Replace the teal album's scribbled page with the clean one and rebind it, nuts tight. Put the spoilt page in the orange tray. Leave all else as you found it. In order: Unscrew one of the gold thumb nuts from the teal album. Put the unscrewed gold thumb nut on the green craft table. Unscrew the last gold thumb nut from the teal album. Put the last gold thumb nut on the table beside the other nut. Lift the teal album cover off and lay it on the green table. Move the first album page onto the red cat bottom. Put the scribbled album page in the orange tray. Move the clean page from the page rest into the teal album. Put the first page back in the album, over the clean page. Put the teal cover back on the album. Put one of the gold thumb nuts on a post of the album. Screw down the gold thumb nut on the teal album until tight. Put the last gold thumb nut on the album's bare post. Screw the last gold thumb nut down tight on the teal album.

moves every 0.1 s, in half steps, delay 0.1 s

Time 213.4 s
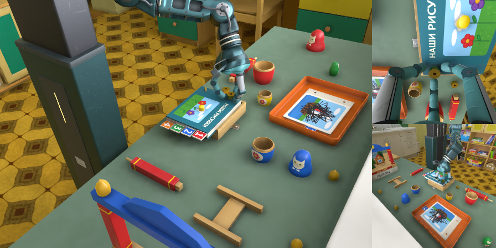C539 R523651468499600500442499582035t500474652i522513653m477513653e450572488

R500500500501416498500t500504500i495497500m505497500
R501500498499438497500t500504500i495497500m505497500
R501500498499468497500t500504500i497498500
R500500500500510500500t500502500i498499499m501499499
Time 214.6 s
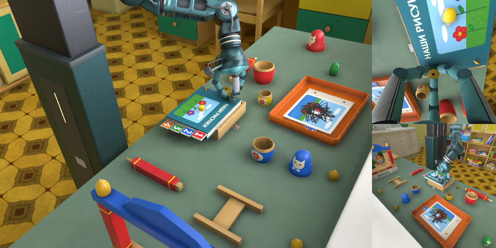C539 R523651468500600500503500600019t500481652i515508652m484509652e464570488

R500498500500618500500
R500498500500618500500
R500498500500618500500
R500498500501616503500t500514493i483490489m518489489
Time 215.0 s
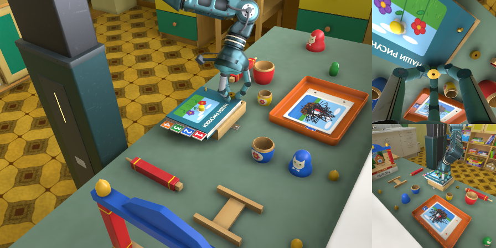C539 R523651468501600500569500572019t500481652i515508652m484509652e476566486

R500498500501586503500t500506497i492495496m508495496
R500496500500544500500t500499500i500500501m500500501
R500498500500482500500i501500500m499501500
R500498500500426500500t500499500i501501500m499501500
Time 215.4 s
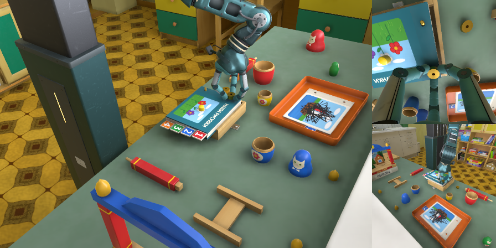C539 R523651468500600500598500521022t500480652i516509653m483510653e483562482

R500500500500392500500t500498500i501501499m498501499
R497500501501382498500t500497499i502501499m497502499
R498500499500382500500t500494500i506503499m495503500
R498500499500382500500t500496500i505503500
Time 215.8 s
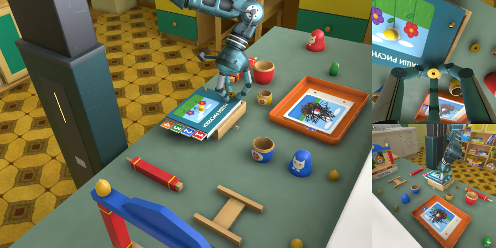C539 R523651468500600500558500582027t500477652i518510652m481511652e472567487

R500502500500382500500t500498501
R497502501501382498500
R497500501501384498500
R498500499501384498500t500501500i499500500m501500500
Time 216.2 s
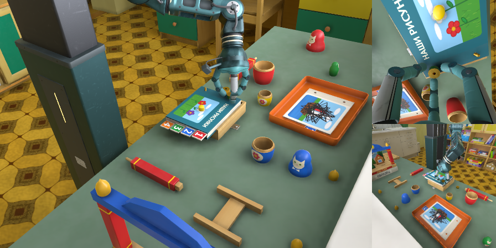C539 R524651468499600501488499599035t500474652i522513652m478513652e460571489

R500500500501394498500t500505500i496498500m504498500
R500500500501406498500
R500500500499418497500t500505500i496498500m504498500
R501500498499442497500t500505500i496498500m504498500
